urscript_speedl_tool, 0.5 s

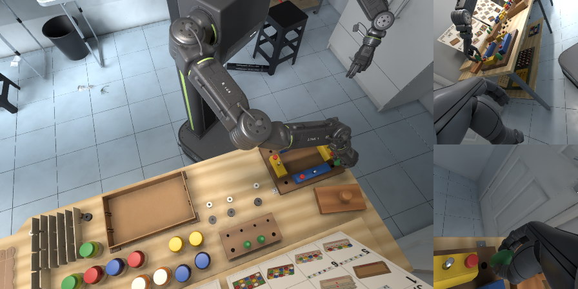R 454 802 321, -1 100 0, 91 1 -41, 17, tips 13 24 104, 20 53 105, 5 53 105, -8 35 47, -18 35 43. L 586 771 739, 1 100 0, 44 -1 90, 50, tips 13 -8 105, 20 -71 105, 5 -70 106, -8 -34 55, -18 -33 50. Base. Camera 845, -1 90 44, 100 1 0

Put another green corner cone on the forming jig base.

speedl(in_tool([0.003, 0.001, 0.013, 0.00, 0.00, 0.00]), a=5) # right
rq_move(249) # right
set_thumb([0.000, 0.000, 0.000]) # right
set_index([0.000, 0.000, 0.000]) # right
set_middle([0.000, 0.000, 0.000]) # right
set_ring([0.000, 0.000, 0.000]) # right
set_little([0.000, 0.000, 0.000]) # right
speedl(in_tool([0.000, 0.000, 0.000, 0.00, 0.00, 0.00]), a=5) # left
rq_move(95) # left
set_thumb([0.000, 0.000, 0.000]) # left
set_index([0.000, 0.000, 0.000]) # left
set_middle([0.000, 0.000, 0.000]) # left
set_ring([0.000, 0.000, 0.000]) # left
set_little([0.000, 0.000, 0.000]) # left
set_base([0.000, 0.000, 0.000])
